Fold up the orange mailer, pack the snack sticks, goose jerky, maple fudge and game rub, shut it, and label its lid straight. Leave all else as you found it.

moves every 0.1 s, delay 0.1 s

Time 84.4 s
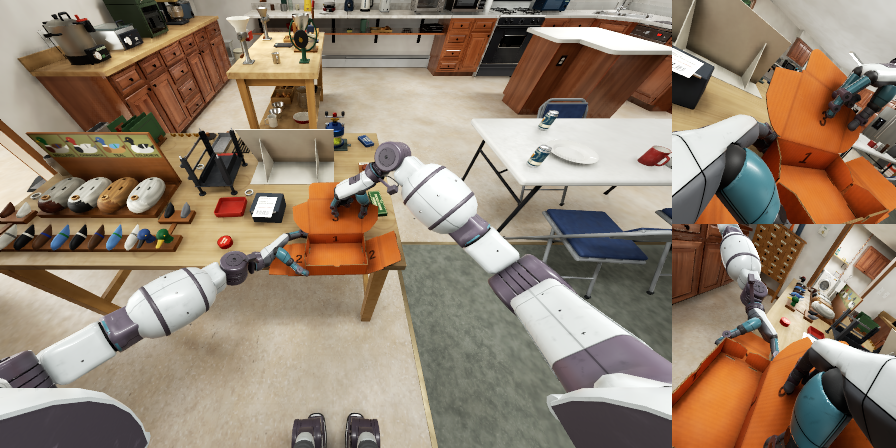C550 R513643382500600500400500508038t521517653i522597655m508554593e610615300 L478675360591541493492501400119t525520648i531366648m508366654e363617252 E500550

R518493456501502502500t500509500i500494500
R527494453500502503500t500509500i500496500
R537496456500502504500t500501499i500495499e542503453
R548499465500502505500t501513497i502482496m500500497
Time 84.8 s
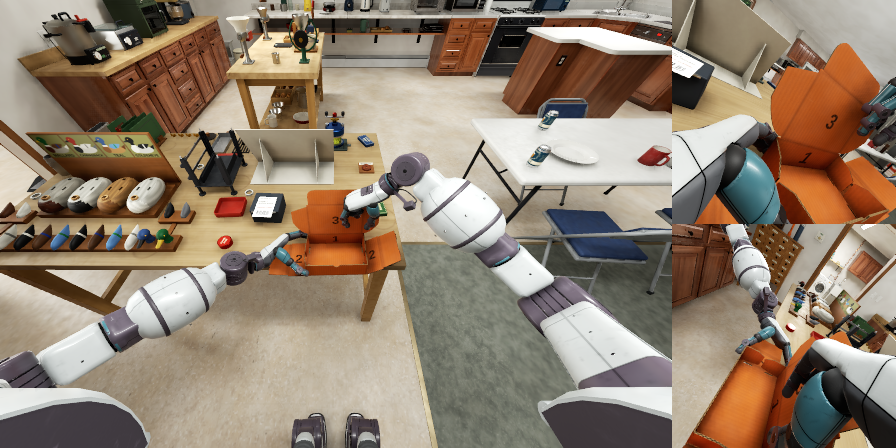C550 R523641365496600502401496511024t521527653i522589655m508554593e625617285 L478675360591541493492501400119t524520648i531365648m508366654e363617252 E500550

R554502473500502505500t500500501i500499500m500500501
R556504480500503506500t500500501i500501501m500500501
R554505483500503505500t501510498i501493499m500500499
R548504486500502504500t499500500i500503501m500501500
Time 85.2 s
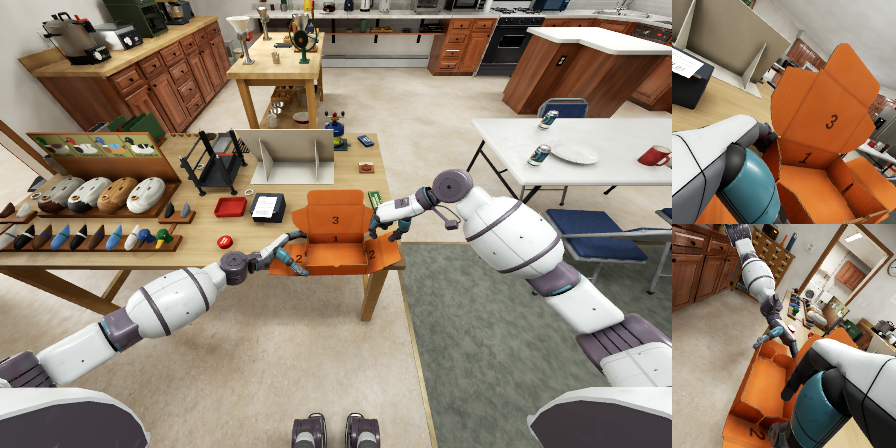C550 R545642356488599503402488515017t522531653i523582654m508554592e642613265 L477675360591541493492501400119t524520648i531365648m508366654e363617252 E500550

R540503488500501504500t500498501i499505501m500500501
R531502491499501503500
R523502493499501502500t500497500
R514501497
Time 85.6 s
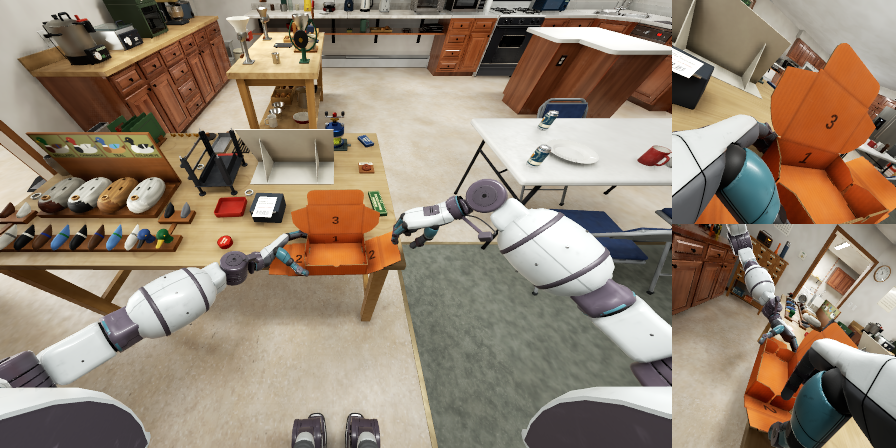C550 R558643352483599503403483516021t522529654i522586655m508554593e650608255 L478675360591541493492501400119t524520648i531365648m508366654e363617252 E500550

hold
hold
hold
hold
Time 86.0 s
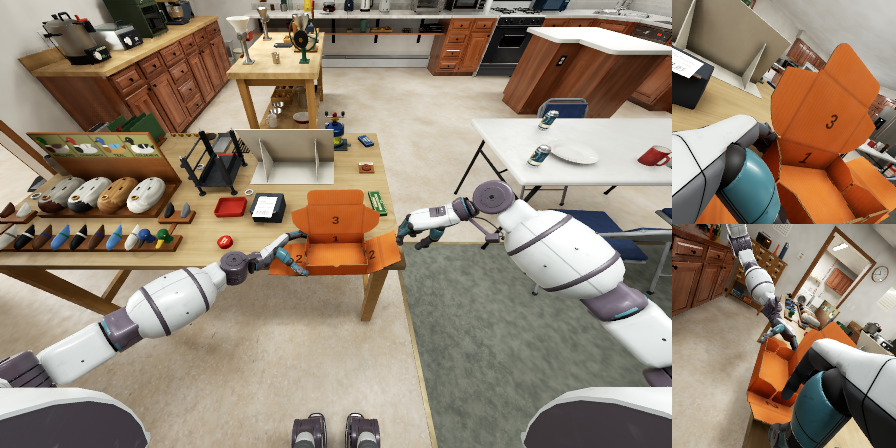C550 R560643352483599503403483516021t521529653i522587655m508554593e651608254 L478675360591541493492501400119t524520648i531365648m508366654e363617252 E500550

hold
R498501501
R487500505500500499500
R473500510500499497500
R458499515499497495500
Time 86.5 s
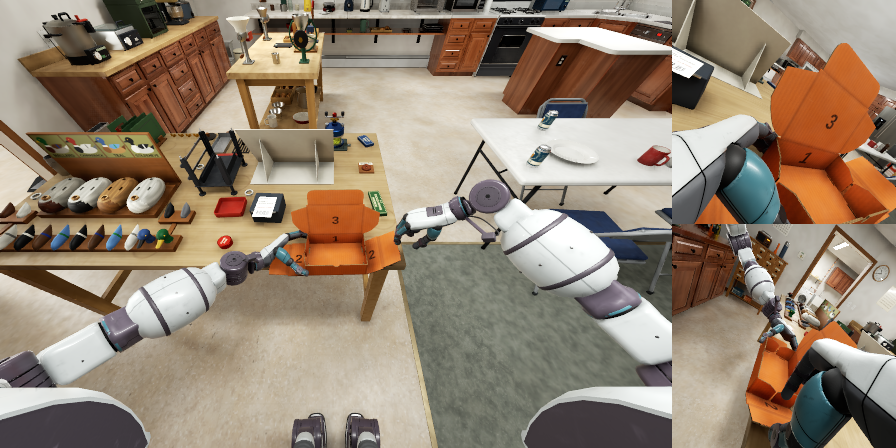C550 R555643354485599503403485516021t521528653i522587655m508554593e647610258 L477675360591541493492501400119t524520648i531365648m508366654e362617252 E500550

R448498519499496494500
R442498522499496494500
R441498523499496493500
R441499524500496493500
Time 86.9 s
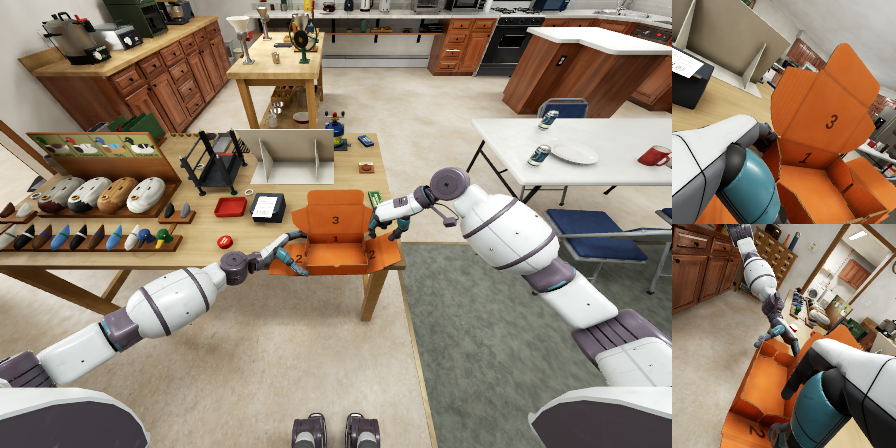C550 R533642361494600500401494511021t521529653i522587655m508554593e632616278 L478675360591541493492501400119t524520648i531365648m508366654e363617252 E500550

R444499527500497494500
R454501534500498496500
R468503542500499498500
R481504544
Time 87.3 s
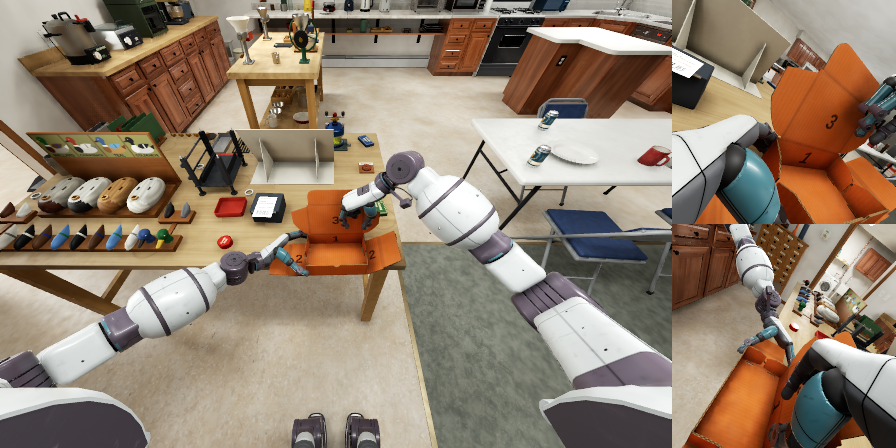C550 R515642374500600500400500507021t521529653i522587655m508554593e614617296 L478675360591541493492501400119t524520648i531365648m508366654e363617252 E500550

R490505540
R496504537
R498505534
R499504529i499501500
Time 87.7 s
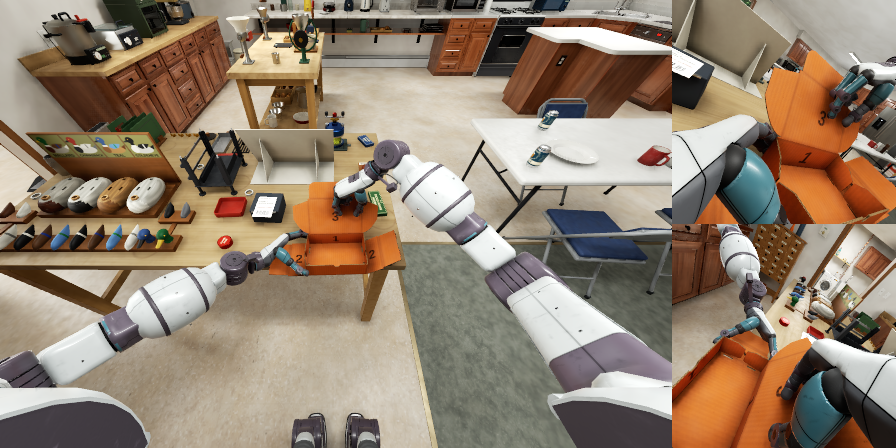C550 R512644389500600499400500507021t521529653i523586655m508554593e604614305 L478675360591541494493501400119t525519648i531365648m508366654e363617252 E500550

R500503520 L499504500499501500500
R505500499i499502500
R510497477501501500500
R515495458501501501500
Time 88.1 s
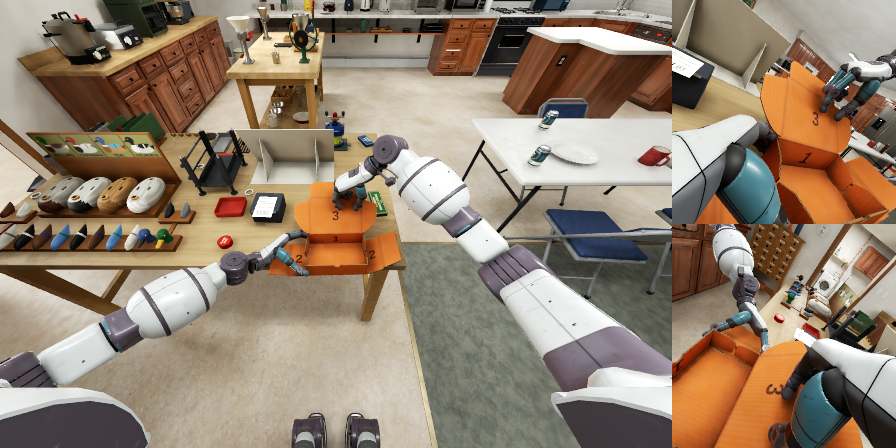C550 R513644390500600500400500507022t521529653i522587655m508554593e605614305 L478675360591541493492501400119t525520648i531365648m508366654e363617251 E500550

R519493447500501502500
R525493443500501503500
R532494445500502503500
R544498454500502505500
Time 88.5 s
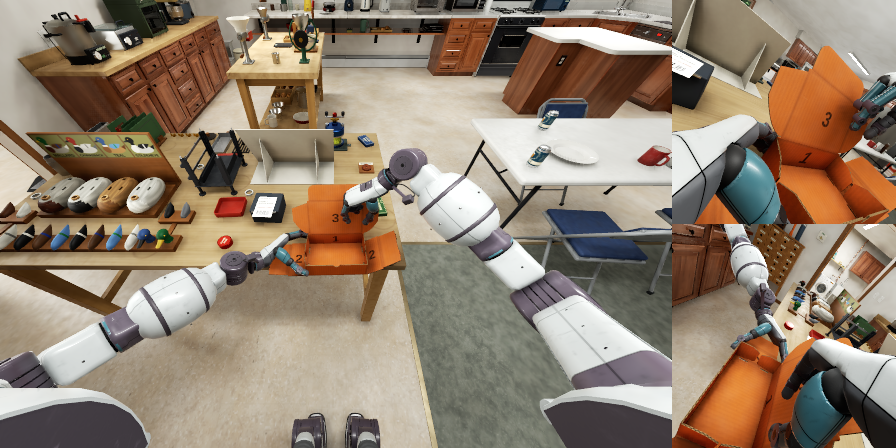C550 R523641369497600502400497509022t521529653i522588655m508554593e622617288 L478675360591541493492501400119t525520648i531365648m508366654e363617252 E500550

R554501465499502506500
R560504474499503506500
R558504480499503506500
R551504483500503505500i500499500
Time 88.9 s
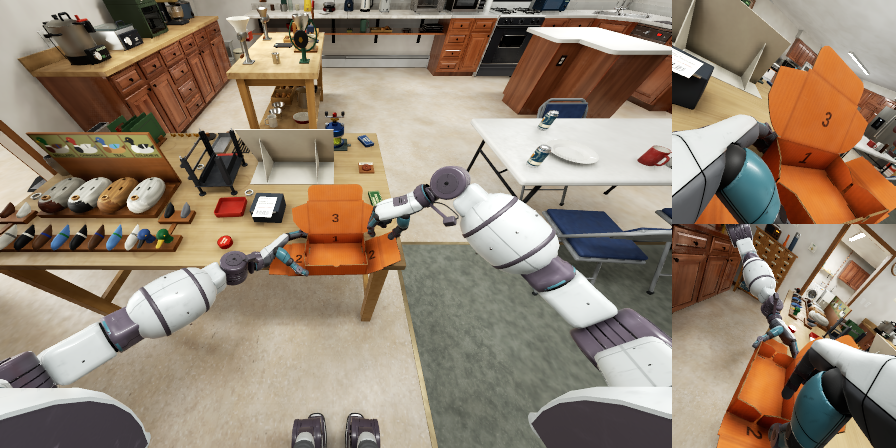C550 R545642358489599503402488513022t521529653i522588655m508554593e641613268 L477675360591541493492501400119t525520648i531365648m508366654e363617252 E500550

R542503486500502505500
R532503490
R523503494499501502500
R512502497
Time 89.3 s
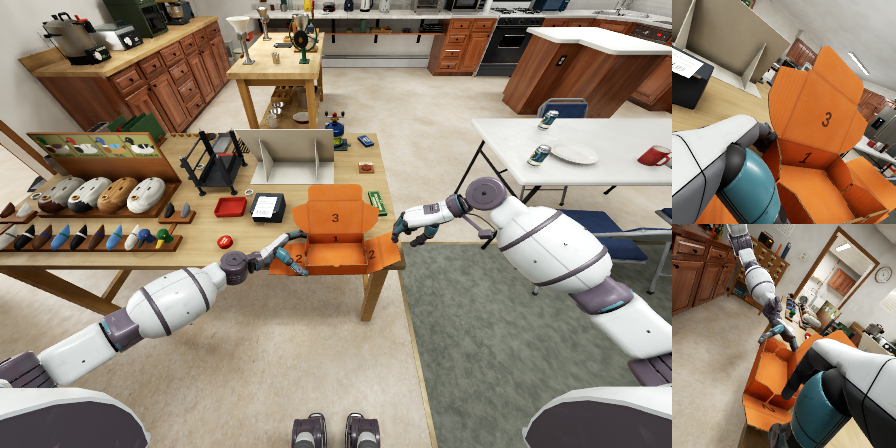C550 R558643354483599503403483515022t521528653i522587655m508554593e649609256 L477675360591541493492501400119t525520648i531365648m508366654e363617252 E500550

Lt493487502i499510503m500519502
R500500500500500500500
hold
hold
R512512499502502507500
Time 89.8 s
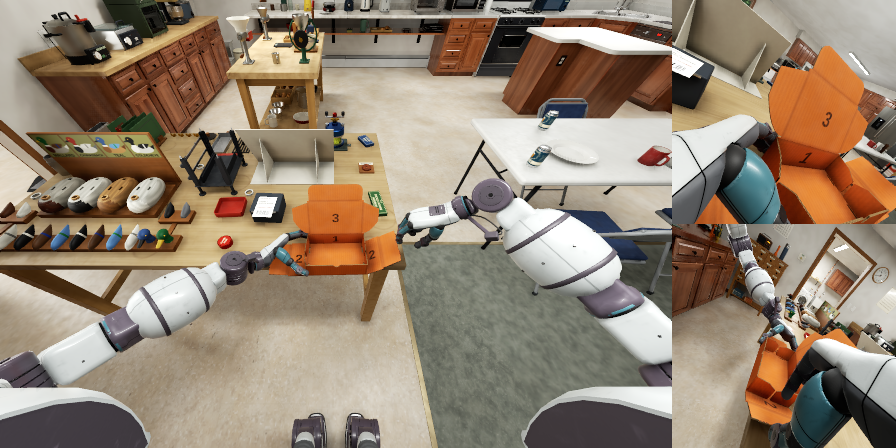C550 R560643353483598503403483516022t521528653i522587655m508554593e650608255 L478675360591541493492501400119t525520648i531365648m509366654e363617252 E500550

R525525498503504516500
R537539496505507523500e500516450 L500503499
R539546497506508526500e489527451
R527556497505508522500e476536462
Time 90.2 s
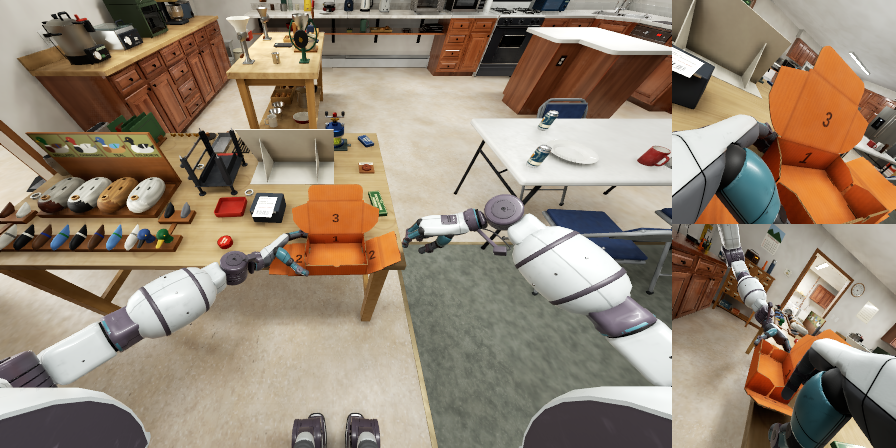C550 R569653352461592509410460520022t521529653i522587655m508554593e650614239 L477675360591541493492501400119t524520648i531365648m509366654e363617252 E500550

R509559498504506515500e468540476
R487547500503504508500e470532489
R474531500502501504500e478522498
R469503503500497499500e491507510
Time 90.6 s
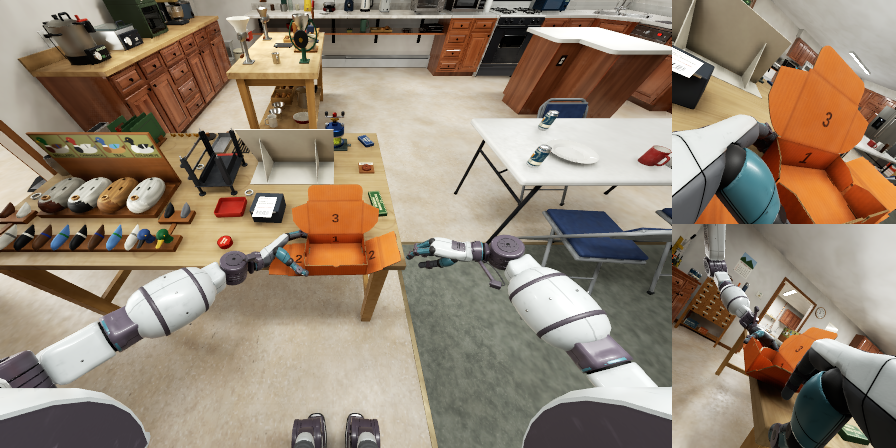C550 R570672352444581517422442524022t521528653i522587655m508554593e638627232 L477675360591541493492501400119t524520648i531365648m509366654e363616252 E500550

R471484506499493496500e501497522
R471471511499489494500e505490534
R468473511498487493500
R463476511498486492500
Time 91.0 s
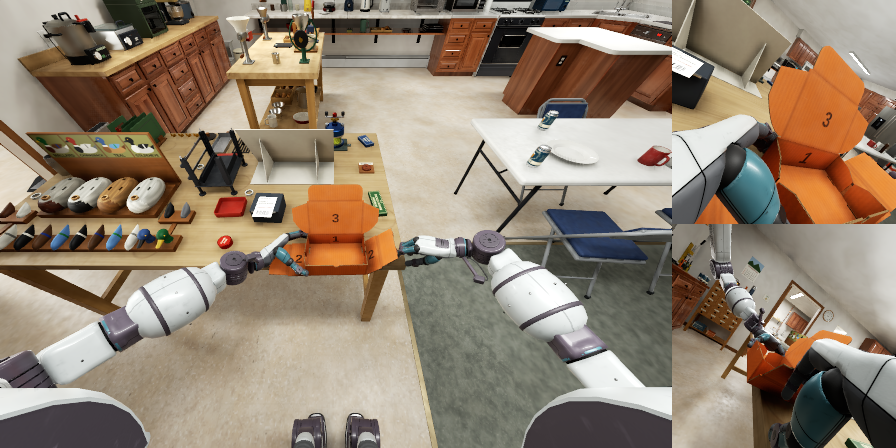C550 R558666354447584510417446515022t521528653i522587655m508554593e638625244 L477674360591541493492501400119t524520648i531365648m508366654e363616252 E500550

R461482509499487492500
R460489506499489492500
R463492504499492492500
R468489502500495492500i500501500
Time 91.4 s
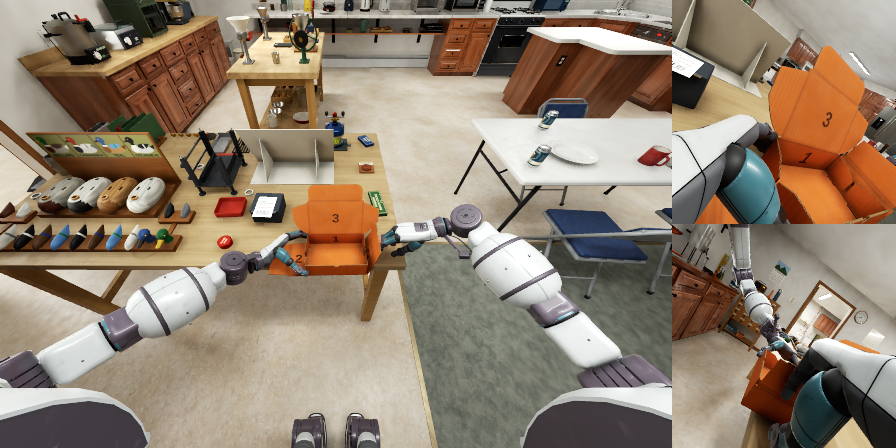C550 R543660357457590501410457501021t521528653i522586655m508554593e634624259 L478674360591541493492501400119t524520648i531365648m509366654e363617252 E500550

R473485501500498491500
R474488500500499487500
R471497499500500483500i499506500
R474509500500500477500
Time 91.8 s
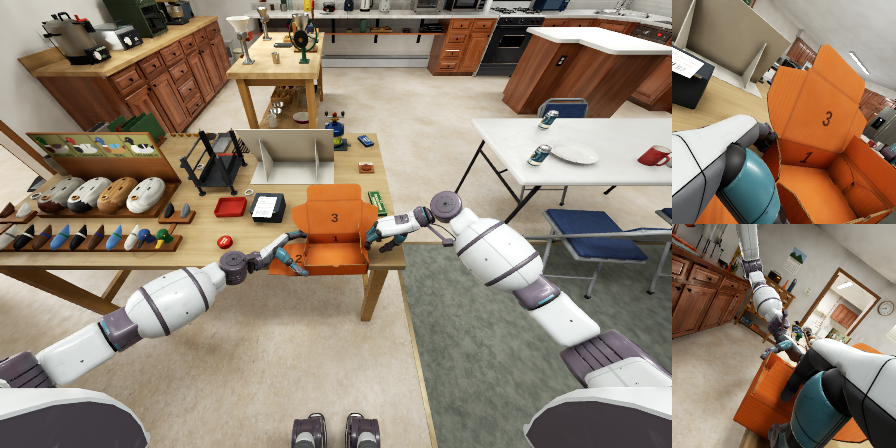C550 R532656357472596500404472498018t521528653i524580653m508554593e632621269 L477674360591541493492501400119t524520648i531365648m509366654e362617252 E500550

R480517500500500473500i498512502
R485520500500500472500i498511502 Lt495487502m498520502
R487520500500500474500i498509501
R491521500500500477500i499507501
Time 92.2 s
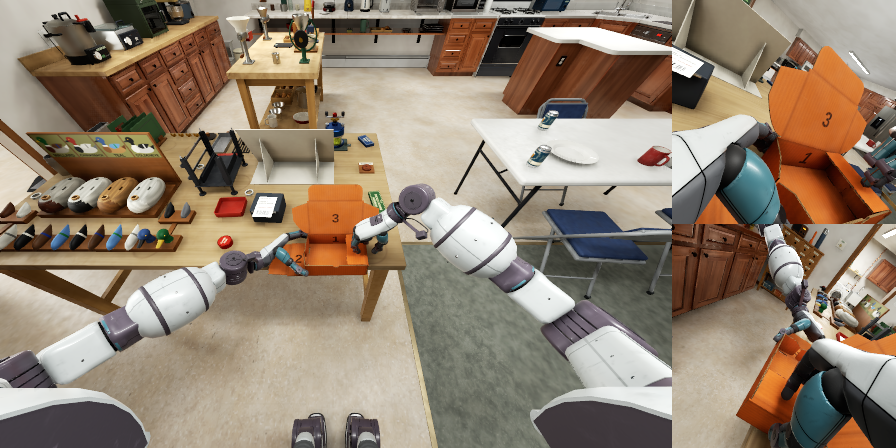C550 R527661357507600500400507498022t521529653i522588655m508554593e625619283 L477674360591541493492501400119t524520648i531365648m508366654e363617252 E500550

R496522500500500479500
R500519500501500482500i500500501
R502516500501500485500i500498500
R503513500500500489500i500496500
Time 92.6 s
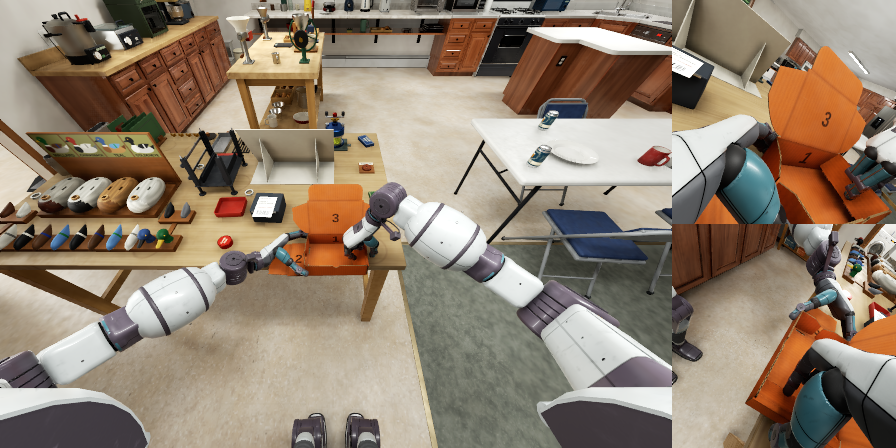C550 R526669357534594501406534499025t521528653i521594656m508554593e618619290 L478674360591541493491501400119t524520648i531365648m508366654e363617252 E500550

R504510501500500493500i500495499
R503508500500500495500i500495500
R503507499500500496500i500495500
R502505500
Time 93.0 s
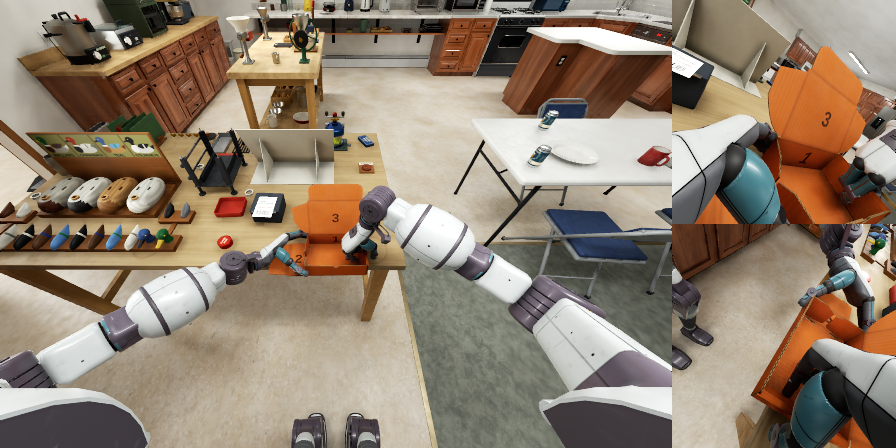C550 R528672356543590501410543499023t521528653i522590655m508554593e616619292 L477674360591541493492501400119t524520648i531365648m508366654e363617252 E500550

Ri500496499
hold
hold
hold
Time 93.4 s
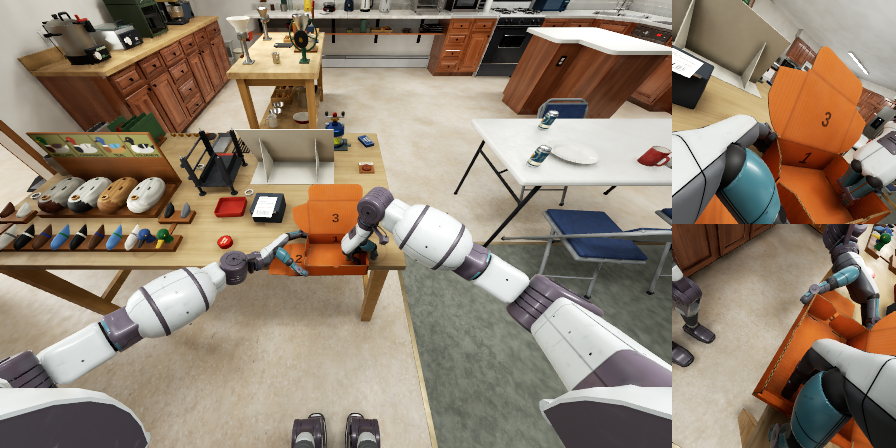C550 R528673357544590501410544499022t521528653i522587655m508554593e616619292 L477674360591541493492501400119t524520648i531365648m508366654e363617252 E500550

Rt500502500i500499500
Rt500504500i500499500
Ri500500501
Rt500504500i500499500
Rt500503500i500500499
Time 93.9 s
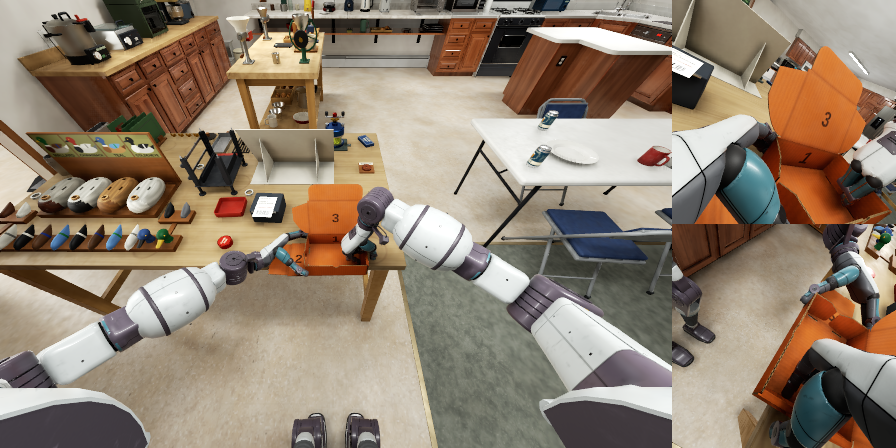C550 R528673357544590501410544499017t522533653i522588655m508554593e616619292 L477674360591541493492501400119t524520648i531365648m508366654e363617252 E500550

Rt500503500i500500499
Rt500503500
Rt500503500i500502500
hold
Rt500502500
Rt499502501i499502501
Rt499502501
Rt500503500
